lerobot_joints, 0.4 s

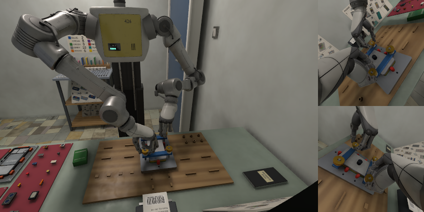R joints 83 22 -114 88 92 -12 -9, 578 84 80, 0 -1 -100, 3 100 -1, 20, tips 15 31 134, 26 68 136, 7 67 135, -11 44 68. L joints 3 38 -41 126 10 -68 33, 465 187 80, 0 1 -100, -92 39 0, 21, tips 15 -31 134, 26 -68 135, 7 -68 135, -11 -44 69. Torso joints 841. Base. Camera 1088 63 544, -88 14 -45, 15 99 1
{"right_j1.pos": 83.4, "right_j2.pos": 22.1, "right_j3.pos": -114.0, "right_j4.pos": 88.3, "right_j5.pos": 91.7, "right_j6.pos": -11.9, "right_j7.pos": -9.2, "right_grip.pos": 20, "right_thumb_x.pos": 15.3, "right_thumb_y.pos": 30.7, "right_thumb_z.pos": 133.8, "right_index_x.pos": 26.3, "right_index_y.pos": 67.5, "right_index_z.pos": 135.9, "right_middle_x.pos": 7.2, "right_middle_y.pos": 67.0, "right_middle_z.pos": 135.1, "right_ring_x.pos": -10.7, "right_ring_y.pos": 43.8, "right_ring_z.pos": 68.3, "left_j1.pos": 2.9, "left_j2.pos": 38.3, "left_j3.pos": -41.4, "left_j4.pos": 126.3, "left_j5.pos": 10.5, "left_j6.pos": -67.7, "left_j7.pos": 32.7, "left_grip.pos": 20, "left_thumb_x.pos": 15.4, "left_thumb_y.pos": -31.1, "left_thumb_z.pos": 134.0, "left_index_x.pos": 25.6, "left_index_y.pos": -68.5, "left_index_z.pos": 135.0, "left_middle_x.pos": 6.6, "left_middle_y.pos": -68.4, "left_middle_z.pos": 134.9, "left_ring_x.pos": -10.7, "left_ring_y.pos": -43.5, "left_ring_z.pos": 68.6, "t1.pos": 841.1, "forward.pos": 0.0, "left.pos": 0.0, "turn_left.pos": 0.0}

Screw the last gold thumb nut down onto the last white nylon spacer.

{"right_j1.pos": 68.1, "right_j2.pos": 27.3, "right_j3.pos": -99.9, "right_j4.pos": 93.3, "right_j5.pos": 43.4, "right_j6.pos": -28.2, "right_j7.pos": 37.9, "right_grip.pos": 5, "right_thumb_x.pos": 17.1, "right_thumb_y.pos": 52.4, "right_thumb_z.pos": 127.1, "right_index_x.pos": 24.0, "right_index_y.pos": 54.7, "right_index_z.pos": 132.0, "right_middle_x.pos": 6.7, "right_middle_y.pos": 57.4, "right_middle_z.pos": 131.3, "right_ring_x.pos": -10.7, "right_ring_y.pos": 44.4, "right_ring_z.pos": 63.6, "left_j1.pos": 9.5, "left_j2.pos": 48.4, "left_j3.pos": -45.6, "left_j4.pos": 125.7, "left_j5.pos": 29.1, "left_j6.pos": -56.7, "left_j7.pos": 16.5, "left_grip.pos": 5, "left_thumb_x.pos": 17.5, "left_thumb_y.pos": -53.8, "left_thumb_z.pos": 126.5, "left_index_x.pos": 24.5, "left_index_y.pos": -57.8, "left_index_z.pos": 132.0, "left_middle_x.pos": 6.5, "left_middle_y.pos": -59.0, "left_middle_z.pos": 131.1, "left_ring_x.pos": -10.7, "left_ring_y.pos": -44.1, "left_ring_z.pos": 63.9, "t1.pos": 840.8, "forward.pos": 0.1, "left.pos": 0.0, "turn_left.pos": 0.0}
